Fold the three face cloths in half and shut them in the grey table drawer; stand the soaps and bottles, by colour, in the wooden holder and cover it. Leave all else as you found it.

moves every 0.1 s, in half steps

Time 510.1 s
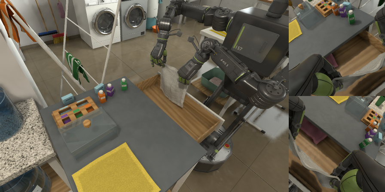C544 R537631456534594508437528428000t516534623i522547625m504544624r488547622l473586610e560573542 L562631424515594532584471546000t514462625i521450626m502452624r487453622l472451610e621594357

R501514498501500498500 L501516498
R497524496 L500526496501502498500
R496528494501500498500 L497530492
R494524490 L495524488
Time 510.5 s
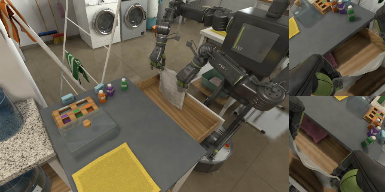C544 R536637455535593508438530428000t516534623i522547625m504544624r488547622l473586610e559575541 L562637423516593532584470545000t514462625i521450626m502452624r487453622l472451610e622597357

R492518489 L492518489499500502500
R485514486499500502500 L487514485496500503500
R480510481498500504500 L480510481496500503500
R477506479496500504500 L475508479497500505500
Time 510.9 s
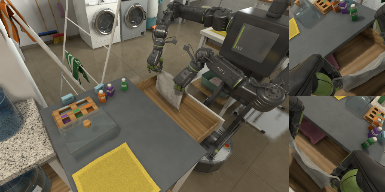C544 R531640452534594507437528427000t516534623i522547625m504544624r488547622l473586610e556577538 L557640419514594531585472545000t514462625i521450626m502452624r487453622l472451610e622598357

R476506477495500506500 L475508479497500505500
R477510479494500508500 L479510480495500506500
R482514482493500510500 L482512482493500510500e498494499
R485516486492500512500 L483514485492500512500
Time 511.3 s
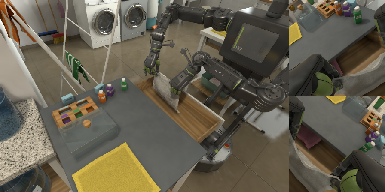C544 R526643448529596503436522426000t516534623i522547625m504544624r488547622l473586610e554579535 L553643416510596527586478546000t514462625i521450626m502452624r487453622l472451610e622598357

R485518486491500513500 L484518483489500513500
R485520486489500513500 L487520487489500513500
R485520486489500513500e497502496 L485520486491500513500
R485520486488502514500 L485520486488500514500
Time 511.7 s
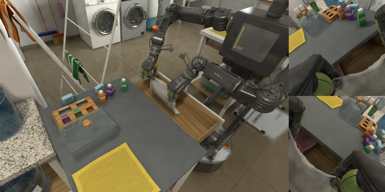C544 R521648444519598495434509425000t516534623i522547625m504544624r488547622l473586610e553580535 L547648412500598519588491547000t514462624i521450626m502452624r487453622l472451610e623599357

R485518486487502516500 L487520485487500518500
R488520487487500518500 L487520487487500518500
R488518487487500518500 L487518487487500516500
R492514489489500513500 L489514490489500513500
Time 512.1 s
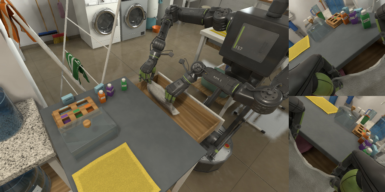C544 R518653441507599486434494425000t516534623i522547625m504544624r488547622l473586610e554582534 L544653408488599510588506547000t514462624i521449626m502452624r487453622l472451610e624601357

R493510492493500510500 L495510493493500510500
L498504495496500507500
hold
hold
hold
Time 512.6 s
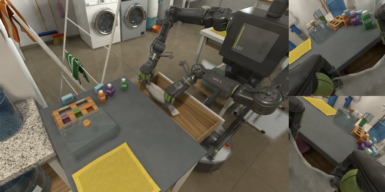C544 R517654440504599484434490425000t516534623i522548625m504544624r488547622l473586610e554583534 L542654408484598507588511547000t514462624i521449626m502452624r487453622l472451610e624602358

hold
R503498499
hold
R501494498499500502500
R497488496 L501496498
R495486493496500503500 L501496498497498501500
R493486492496500504500 L501496498496498503500
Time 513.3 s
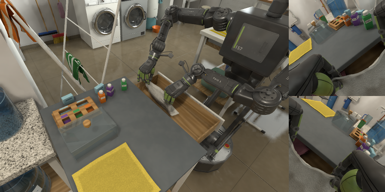C544 R515652439502598482434488426000t516534623i522548625m504544624r488547622l473586610e554583534 L542654407483598506587512548000t514462624i521449626m502452624r487453622l472451610e624602358

R496494494495500506500 L501500498496500504500
R503504499495500506500 L503504499495500506500
R508514502495500506500 L504510500495500506500
R507522504496500507500 L505514503497500505500
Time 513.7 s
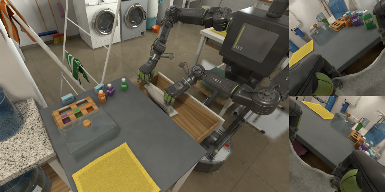C544 R515654439499598479435483426000t516534623i522548625m504544624r488547622l473586610e554584535 L542656407480598503587516547000t514462624i521449626m502452624r487453622l472451610e624604358

R507524504497500505500 L505518503497500505500
R509522504496500504500 L505518503496500504500
R509520504496500504500 L505516503496500504500e499506506
R511518505497500505500 L507514504497500505500e499506506
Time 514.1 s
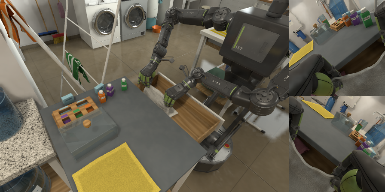C544 R516660440495597476436478427000t516534623i522548625m504544624r488547622l473586610e555586535 L543660408476597500586521547000t514462624i521449626m502452624r487453622l472451610e625606360

R511516505498500504500 L507512504497500505500
R510512503496500503500 L506510501
R506506501 L504506500499500502500
hold
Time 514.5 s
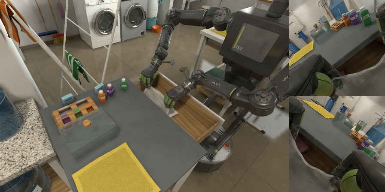C544 R517662440493596474436476427000t516534623i522548625m504544624r488547622l473586610e556588536 L543662408474597499586523546000t514462624i521449626m502452624r487453622l472451610e625608360

hold
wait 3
R502504501 L504504500
R504512500 L504512500497502501500
R506518501499502502500 L505520498
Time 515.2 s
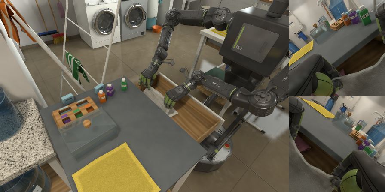C544 R517664440493596474436476427000t516534623i522548625m504544624r488547622l473586610e556589535 L543664408474597499586524546000t514462624i521449626m502452624r487453622l472451610e626608360

R508524502 L505524498498502504500
R508526502501502503500 L505526498498502504500
R510526503498502504500 L507526499
R511526505498502504500 L508526502498502504500e502510505
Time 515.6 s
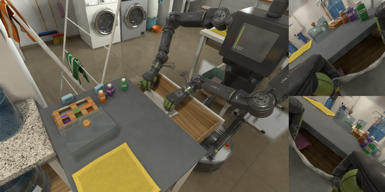C544 R518670441491596474435474428000t516534623i522548625m504544624r488547622l473586610e557593535 L544670408473596498586525544000t514462624i521449626m502452624r487453622l472451610e627612361

R513526506498502504500e506516501 L510526503498502504500
R513524504498502504500 L513524506498504504500
R516522508498502504500 L514522507
R517520511500502500500 L515522505
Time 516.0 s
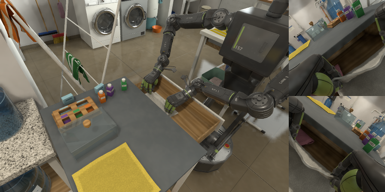C544 R521676442488595472435472429000t516534623i522548625m504544624r488547622l473586610e559597536 L546676409470595497586528542000t514462624i521449626m502452624r487453622l472451610e629614362

R517518511502502496500 L514520507501502498500
R519518512502502496500 L515518510502502496500
R521518513504502496500 L517516511503502495500
R522514513504502496500 L521516513505502494500
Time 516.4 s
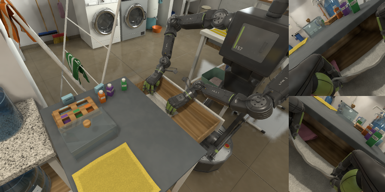C544 R525680445491596474433475430000t516534623i522548625m504544624r488547622l473586610e560598536 L549680411473596499587525541000t514462624i521449626m502452624r487453622l472451610e630617363

R521512513505502494500 L521514513505500494500
R522512513506500492500 L521512513505500494500
R520512514506500492500 L520512514506500492500e498500504
R516508513505500494500 L517510511506500492500
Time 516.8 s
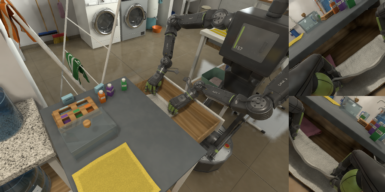C544 R528683448495597478432481430000t516534623i522548625m504544624r488547622l473586610e561597537 L553683414477597502589520542000t514462624i521449626m502452624r487453622l472451610e631618364

R513504509504500496500 L513504509503500495500
R509500504502500496500 L509500504502500496500
hold
L503498499
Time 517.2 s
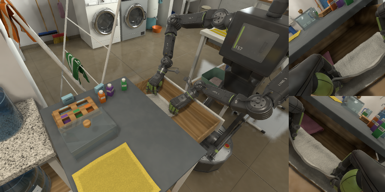C544 R531685449498598480431484429000t516534623i522548625m504544624r488547622l473586610e560597537 L555685415481598505589515543000t514462624i521449626m502452624r487453622l472451610e631618364

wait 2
Rt504533485 Lt506463480i497523488l500499500
Rt502521492i498492496m500504499r499509502 Lt504477489i498511495m502500498r499491501l498493501
Rt500496500i500516502m499522503r499523502 Lt501506499i500487501m501480502r498477502l497480502
Rt499477501i501532501m499536501r499531500 Lt501526500i500470500m500471502r499470501l500467500
Rt500472502i500533500m501532501r500529499l500501499 Lt501532501i500468499m501471501r500473499l501472499
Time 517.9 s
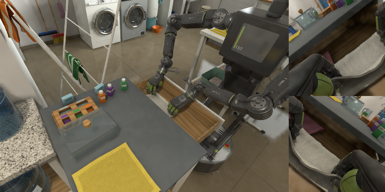C544 R530685450499598480431485429015t515532623i522560626m503563626r487566624l472586610e560597537 L555685415481598505589515543013t515466623i521439626m503437626r486434624l470433612e631618364

Rt500477501m501518499r500516498 Li500477498m501484499r502484498l501485499
Rt500491500m501508500r501508499l500500499 Lt500511500i500491499m501490499r502491498l502492498
Ri499502500m500503500 Lt500502500r501496499
Rl500499500 Lt500499500
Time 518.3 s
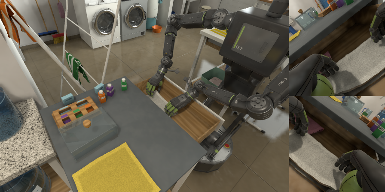C544 R530685450499598480431485429058t515510624i521584626m504582626r487583622l472586609e560597537 L555685415481598505589515543059t515491624i521416625m504419625r488417622l472416610e631618364

Li500501500l500499500
R503498499
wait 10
L502496501
R504494502501500498500 L504496502
R507492504 L505494503503500499500
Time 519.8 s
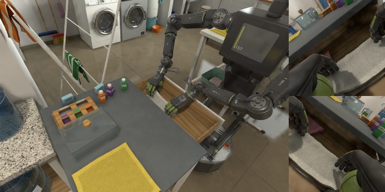C544 R531684450499598480431485429059t515510625i521583626m504583626r488584622l472585609e560596537 L555684416481598505589515543058t515490624i521417625m504417625r488416621l472414609e631618364

R507492504504500497500 L507492504504500497500
R508494502 L507492504
R508494502502500496500 L507494504502500496500
R509494504502500496500 L507494504504500497500
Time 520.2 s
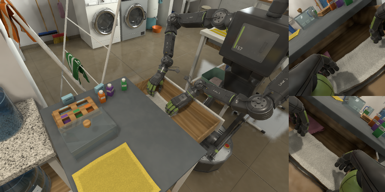C544 R532684450501598482430488429059t515510625i521583626m504583626r488584622l472585609e560595537 L556683417483598507590512543058t515490624i521417625m504417625r488416621l472414609e631618363

R507494504504500497500 L507494504504500497500
R507494504504498496500 L507496504503500495500
R507494504 L507496504503500495500
R504496504502500496500 L507496504
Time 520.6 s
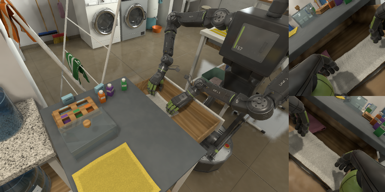C544 R533683451504599484431492428059t515510625i521583626m504583626r488584622l472585609e559593537 L558683418487599509590508543058t515490624i521417625m504417625r488416621l472414609e631617363

R507498504 L506496501503500499500
hold
hold
hold
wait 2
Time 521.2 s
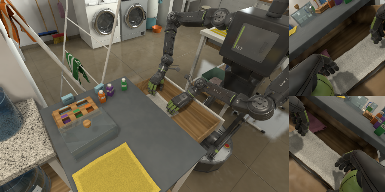C544 R534683452505599485430493429059t515510625i521583626m504583626r488584622l472585609e559592538 L558683418487599510590507543058t515490624i521417625m504417625r488416621l472414609e631618362

R504498496503500499500t500505500i500497500m500495500r500495500l500494500 L505498498499502497500t500495500i500505500m500505500r500505500l500505500
R510498489504498500500 L509498496500506496500
R514496485508496502500i500496500m500495500r500495500 L512498490502508496500t500495500i500505500m500505500r500505500
R518498482511494501500t500499500i500500499m500499500 L513498487503510495500t500497500i500502500m500501500l500502500
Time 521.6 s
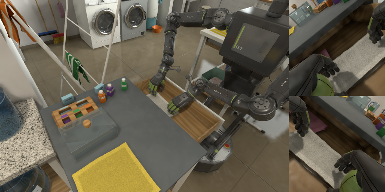C544 R535683450506599488431495427051t515514625i521581626m504578626r488579622l472580609e558593536 L559683417490599511592505540049t515486625i521421625m504421625r488421621l472419609e632617360

R516498481511494501500t500507499i500496499m500498499 L513500488504510493500t501488498i500506499m500503499
R513498482509494500500t500502500i500497500m500499500 L510500489502512492500t500497500i500502500m500501500
R513500487509494500500t500508499i500495500m500497499 L509500491502512492500t501490499i500506500m500504500
R511500487509494500500t500499500i500499500m500500501 L509502491501510494500t499505501i500497501m500500501e497484487
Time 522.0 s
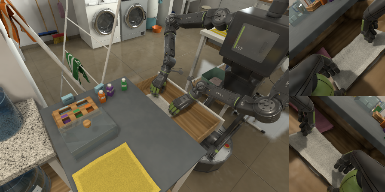C544 R538683447506600495434500425045t515517624i521577625m504577625r488578622l472580609e556596533 L561683415496599513595500533040t516479624i521425625m504423625r488422621l472420609e633614356

R511504487507496499500m500501500 L510508494502506496500m500499500
R509508491504498500500 L507512495501504498500i500496500
R507510495 L507512495
R505508498 L504508496
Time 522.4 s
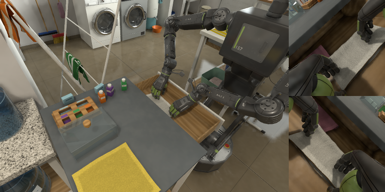C544 R539685445506600500436504423045t515517624i521577625m504578625r488578622l472580609e555598530 L563685413499599514596497528045t515483625i521423625m504423625r488422621l472420609e633614355

R503504499 L504504497t500501500
hold
hold
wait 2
R503498499 L502500501
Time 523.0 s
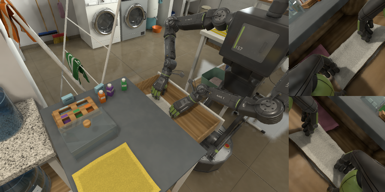C544 R539686445506600500436504423046t515517624i521577625m504578625r488578622l472580609e555598530 L563687413499599514596497528046t515484625i521423625m504422625r488422621l472420609e634614355

R503500499 L502502501
R503502499 L502502501
R503502499 L502502501
R503502499 L502502501m500500501
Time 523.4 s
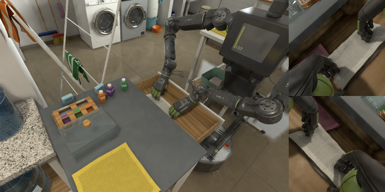C544 R540687445506600500436504423046t515517624i521577625m504578625r488578622l472580609e555599530 L563687413499599514596497529046t515484625i521423625m504423625r488422621l472420609e634614356

R503502499
hold
R504500502i501501500 L504502502
hold
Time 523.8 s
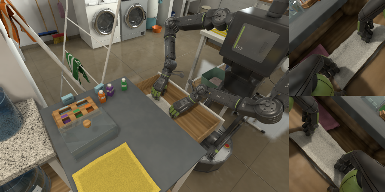C544 R540687445506600500436504423046t515517624i521577625m504578625r488578622l472580609e556599530 L563687413499599514596497529046t515484625i521423625m504423625r488422621l472420609e634615356

R503502499
Rm500499500 L504500500501500498500
Ri500501501
Ri500501501m500500501
L502502501
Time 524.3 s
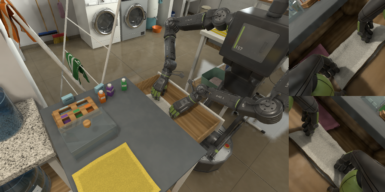C544 R540687445506600500436503423045t515517624i521577626m504577625r488578622l472580609e556599530 L563687413499599514596497529046t515484625i521423625m504423625r488422621l472420609e634614356

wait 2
Li500500501m501499500
R501500503
R500500504 L502502505
R496502507i500502500 L498500508
R494502508 L496500512m500498501
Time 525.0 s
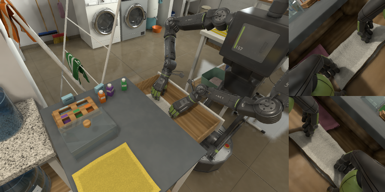C544 R539687445506600499437503423046t515517624i521577626m504577626r488578622l472580609e556599530 L563687414499599514596497529045t515484625i521423626m505423625r488422621l472420609e633615357

R493502510 L496500512
R492502512 L496500509i500499500m499498501
R492502512 L496502509i500499499
R492502512i500501499 L495500511
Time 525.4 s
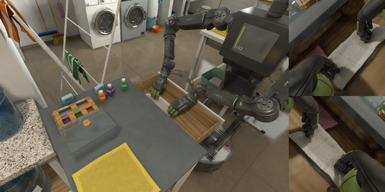C544 R538687447506600499437503423046t515517624i521578626m504577626r488578622l472580609e556598531 L561687416499599514596497529046t515484625i521423626m504423625r488422621l472420609e632615358

R492502512 L496500512i501499499
R492502512 L496500509
R492502512m500501500 L496500509
R492502512r499499500 L496500509
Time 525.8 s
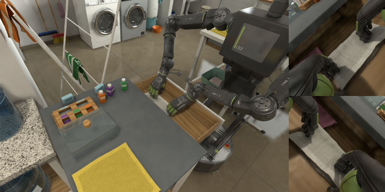C544 R536687448506600499437503423046t515517624i521578625m504577625r488578622l472580609e556597532 L560687418499599514596497529046t515484625i522422625m504423625r488422621l472420609e631615360

R492502512i500500501 L496500512
R493502510 L495500511
R493502510 L496500509i499500500
R492502512 L496500509
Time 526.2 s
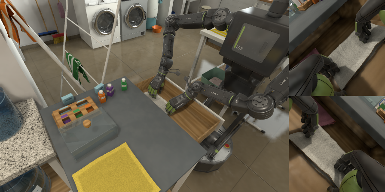C544 R534687450506600499437503423046t515517624i521578626m504577625r487577622l472580609e556596532 L558687420499599514596497529046t515484625i521422625m504423625r488422621l472420609e630616363

R491502513r500500499 L496500509
R492502512 L496500509m501498500
R494502513i500499500r501500500 L496500509
R494502513r501501500 L497502510
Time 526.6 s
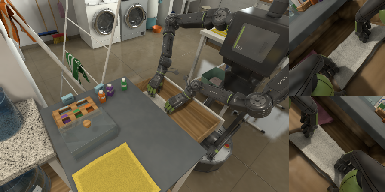C544 R532687452506600499437503423046t515517624i521578626m504577625r487577621l472580609e556595533 L557687422499599514596497529046t515484625i521422625m504422625r488422621l472420609e628616365

R492502512m499501500 L496500512i500501501
R493502510 L496500509m500499501
R496502509m499501501 L496500507
R496502507i500501500r500500501 L499500506i501500500
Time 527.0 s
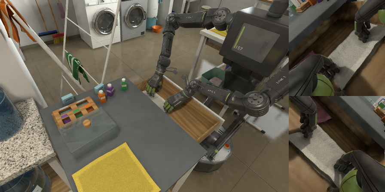C544 R531687453506600499437503423046t515517624i521577626m504578625r488578621l472580609e556594533 L556687424499599514596497529046t515484625i521423626m504422625r488422621l472420609e627616367

Lm500499501
hold
hold
R498502504t500488500i499514499m499514500r499513500l500511500 L501500498t500512500i500487500m500487500r500489500l500489499
R495502502t500476500i499529498m499527499r500525499l500520496 L498502495t500524500i500472499m500473500r500479501l500481496
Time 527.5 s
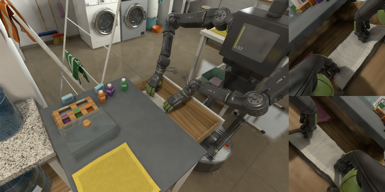C544 R530687454506600499437503423049t515515624i521578625m504579625r488580622l472582609e556594533 L555687424499599514596497529049t515485625i522421626m504421625r487420622l472418610e627616367

R492502498t500479500i499532497m500534498r500527498l500520494 L496502491i499470497m500466498r500480500l500480494
R494502495t500484499i500524496m500530497r500525496l500512495 L494502490t500516499i499477495m499469496r500487499
R492502494i500513495m500520496r500518495 L495502488i499487494m499479495r500492499
R492502494i501500500r500503500 L495500488i500499500
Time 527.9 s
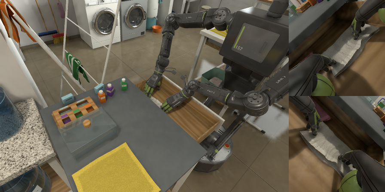C544 R528687453506600499436503423096t515492624i520611622m504615623r487612619l472602603e556594533 L554688423499599514596497528096t515508624i520391623m504385622r487399622l472398604e627616367

R494500495i501494503m500503500r500493502 L496500489i501504502m500497500r500497500
R494500495i501492503m500498501r500490504 L496500491i501507502m500503501
R494500495i501493502m500495502r500492502 L496500491i501507502m500506502
R494502495i500494502m500494502r500494502 L496500491i500505501m499508502
